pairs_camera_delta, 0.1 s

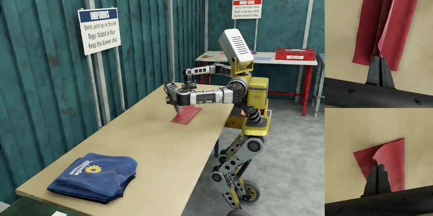R 224 -77 2086, 13 99 10, 87 -6 -49, 2. L 111 18 1869, 30 83 47, 87 -4 -49, 2. Base. Camera 1620, -5 -93 -37

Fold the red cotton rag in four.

R: position x=-9 y=+11 z=+12 rotation rx=+0.9 ry=+0.4 rz=-1.0 grip=-2 | L: position x=-11 y=+12 z=+9 rotation rx=-1.0 ry=+0.5 rz=+0.3 grip=+1 | base forward=+0 left=+0 turn_left=+0.0
